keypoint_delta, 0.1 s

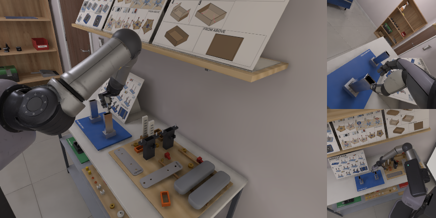R -266 469 861, -4 100 2, -66 -4 75, 31, tips 13 17 105, 20 61 105, 6 61 105, -8 35 51. Base. Camera 655, 3 47 88, 100 -5 0

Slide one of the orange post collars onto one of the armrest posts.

R500494500502501497496501504t500499500i500500500m499500500r500499504
